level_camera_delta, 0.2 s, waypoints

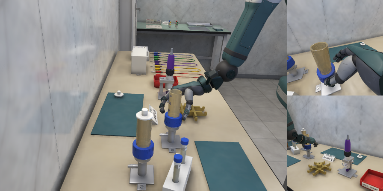R 114 406 765, -41 71 -57, -81 1 59, 69, tips 13 1 124, 21 84 125, 4 86 125. Base. Camera 514, 2 41 91, 100 -4 0

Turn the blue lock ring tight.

R494501486500497501485t503508500i500502500m500500500 B500500500
